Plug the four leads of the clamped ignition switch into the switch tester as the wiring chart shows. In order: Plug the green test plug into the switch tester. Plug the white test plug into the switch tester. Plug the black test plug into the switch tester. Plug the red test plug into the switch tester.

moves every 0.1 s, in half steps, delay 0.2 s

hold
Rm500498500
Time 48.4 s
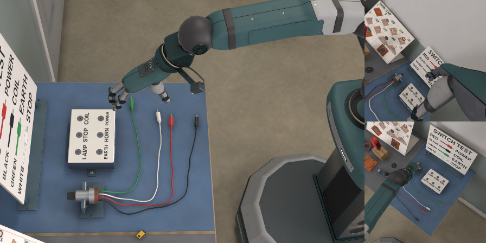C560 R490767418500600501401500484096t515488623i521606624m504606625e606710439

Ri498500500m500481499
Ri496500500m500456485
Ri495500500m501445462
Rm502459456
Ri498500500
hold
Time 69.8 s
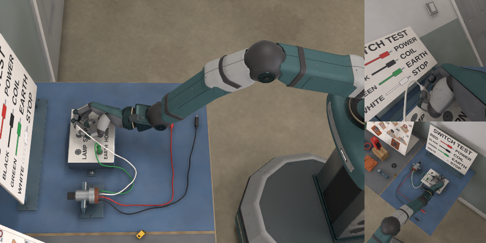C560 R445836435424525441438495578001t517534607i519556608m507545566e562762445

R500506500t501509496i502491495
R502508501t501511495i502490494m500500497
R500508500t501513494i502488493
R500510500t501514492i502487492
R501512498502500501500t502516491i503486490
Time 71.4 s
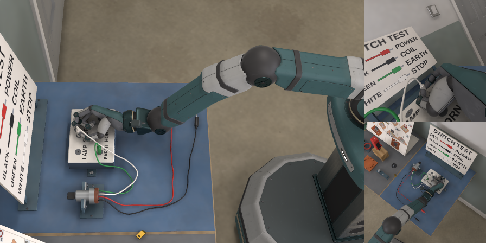C560 R445840435423524441438489577000t521535606i519556608m507545563e561766445

R512494507t500496502i499504500
R530488517504502498500t498490500i498512499m500499503
R548480526512502494500t498492500i498512499m500499506
R573468531527500489500t498495500i499508499
R593460531541498481500t498499500i500502500m500500506
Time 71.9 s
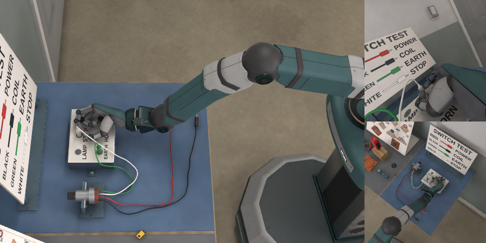C560 R449838438423527443438488578012t520528607i518564608m507545565e563759446

R608456526555492473500m500500505
R613460519566486466500m500499505
R612470514570478464500
R608478510570474461500
R605488507568468460500
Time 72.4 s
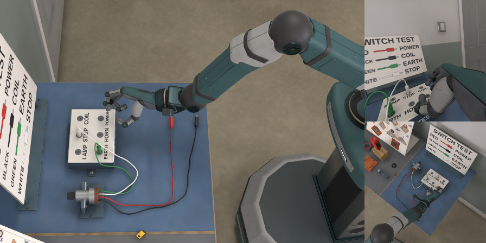C560 R475830446435564458429470564016t517525607i517568608m507544573e579731449

R606496506565464460500
R606508506564460462500
R606518509561456462500
R606532509557452461500
R605546510553452463500
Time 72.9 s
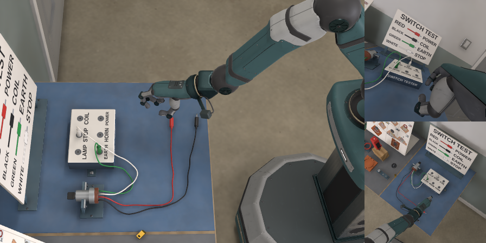C560 R503830450469595492406471520016t517525607i517568608m507543574e597715449

R592558510544456468500
R572566509531464474500
R543560507519478482500
R522546505509490492500
R509526502503496497500
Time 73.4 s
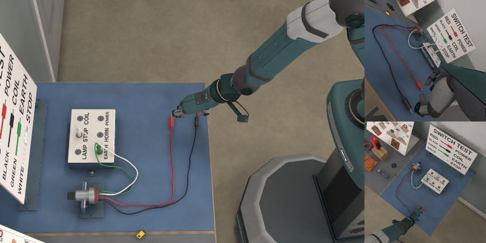C560 R527844454492597523403497478016t517525607i517568608m507543574e598715449

R504512501
R500504500
R500504500
R500502500
hold
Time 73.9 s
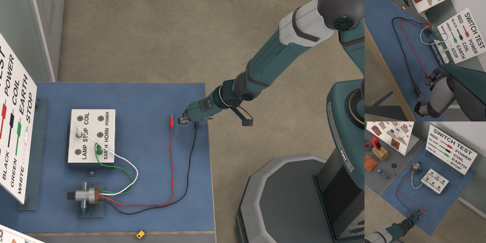C560 R529849454493597525403499475016t517525607i517568608m507543574e595717449

hold
R500510500t500505500i500495500
R500522500
R500528500i500495500
R500526500i501495500
R501518498t501502500i501495500
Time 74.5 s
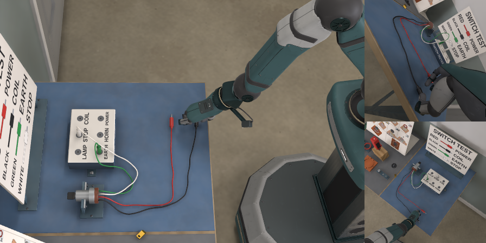C560 R529852454493597525403500475010t517529607i518564608m507543574e592719449

Ri501495500
Rt500503500i500495501
Rt500503500
Rt500504500i501495500
Rt500500499i500499499
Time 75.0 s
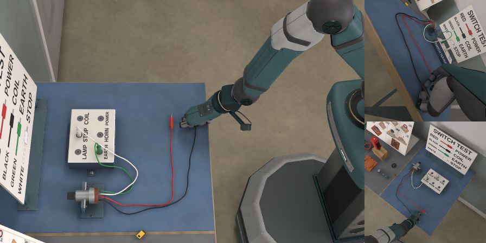C560 R528854454493597525403499475004t518532607i518558608m507543574e590720449

Rt501502498i501497498m500500498
Rt501504497i501495497m500500497
Ri501496498m500500497
Rt500505498i500495498m500500497
Rm500500497
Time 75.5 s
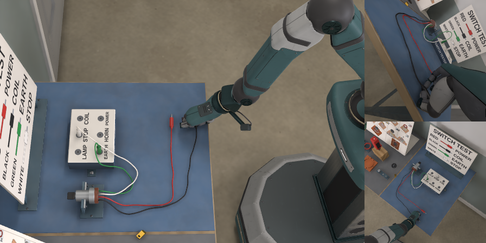C560 R528854454493597525403499475001t518534606i519557607m507543572e590720449

R502502501m500500497
R502496501m500500497
R502488501
R500478503i501495499m500500497
R499472502t501502499i501497499m500500497
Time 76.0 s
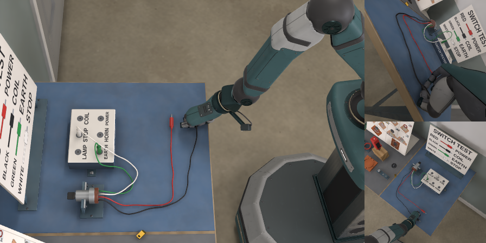C560 R529854454493597525403499475001t517534606i519556607m507543567e591720449

R500480500t500501499i500498499m500501498
Rm500501500
Rt500501499m500500501
Rm500500502
R499498502
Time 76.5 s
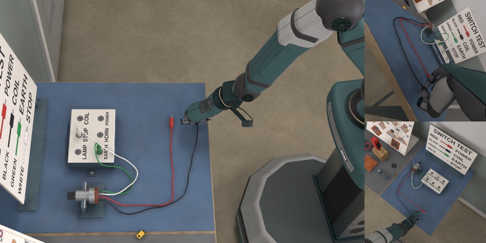C560 R529850454493597525403499475002t518534606i519557608m507544565e594717449

R492482501496504502500
R479462501491510505500
R457444499483522512500
R435434501474532520500
R412434501463542527500
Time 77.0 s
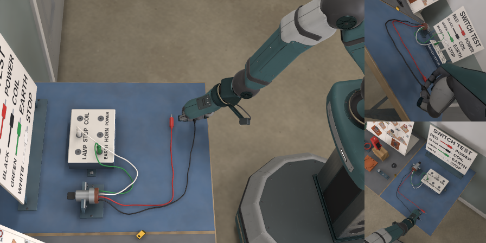C560 R524843454491598520402494483002t518534606i519557608m507544566e598715449

R396438501454546532500t501502499i501497499
R391448502447548534500i501496499m500500499
R388458502443548536500t501503498i501496498m500500498
R388470502439544538500t500504498i500495498
R388480505437540539500m500501498
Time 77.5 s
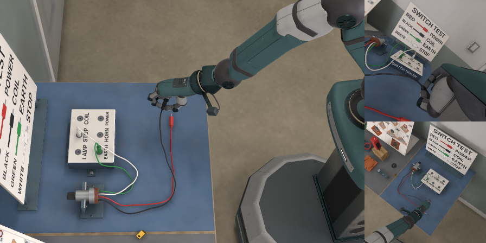C560 R498828453467593487409472530002t518534606i519556608m507544566e594717450

R387490503435536540500t501505498i501495498
R387498503432532540500t501506497i501494497
R386510501432528540500m500500499
R386522501432522540500
R393534496438516535500
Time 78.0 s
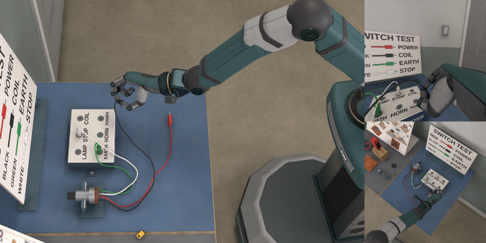C560 R467824452432559456434477571002t518534606i519556608m507545563e577734451

R407540494449510528500
R434536493466506519500
R458530494481502511500
R480518496
R490510500497500503500
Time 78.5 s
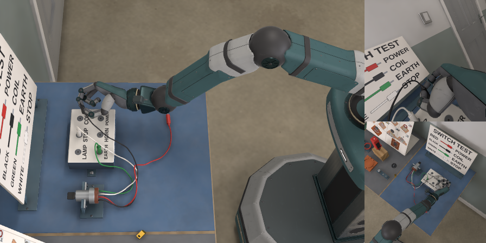C560 R445831449419524446443495582001t518534606i519556608m507545563e564758450

R497504500499500502500t501504498i501496498
Rt500503499i500497499m500500501
Rm500499502
Rm500499503
hold
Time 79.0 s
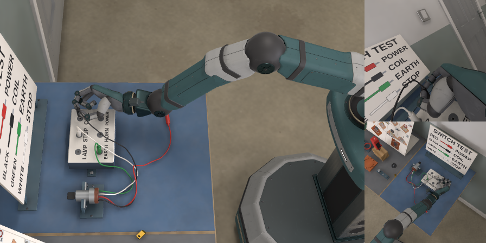C560 R444832448419523446443495582002t518534607i519556608m507545564e563760450

hold
R499504502507500501500
R500508503514498501500
R500510503
R500510500504500501500
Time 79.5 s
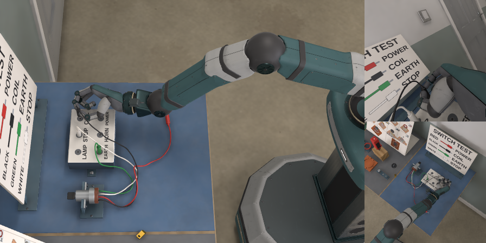C560 R444833449419525446443491582001t517534607i519556608m507544566e563761450

R500508500
R500506500
R500504500
hold
R500502500
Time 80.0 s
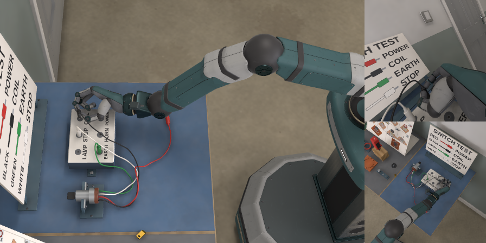C560 R444835449419525447443489581001t518534607i519556608m507544566e562762451

Rt501503498m500500501
Rt501505498i501495498
R500502500t502509495i502492495
Rt501509496m500501498
R500504500i501492496
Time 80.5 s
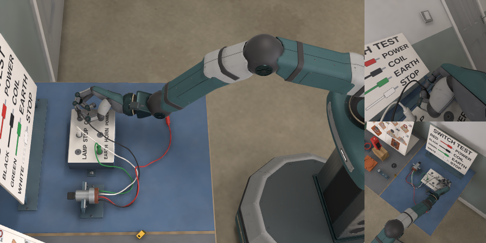C560 R444835449419526447443489581001t518534607i519555608m507544567e562763451

R500506500m500500497
R500508500t500510496i501491496m500500498
R501508498t501511494i502490494
R501510498500500500500t501513493i503488493
R501512498502500501500t501514492i503487491
